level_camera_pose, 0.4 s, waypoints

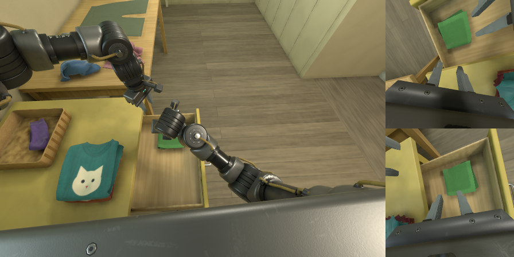R -112 584 367, -22 87 44, 98 21 6, 34. L -189 523 452, 5 99 13, -48 14 -86, 34. Base. Head -6 57. Camera 1453, 0 84 54, 100 0 0
R472646342478587544598521506034 L453631363505599513452514414034 B500500500 E500500

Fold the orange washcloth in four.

R472646342479587544598521506034 L448627362506598520481521404034 E501500
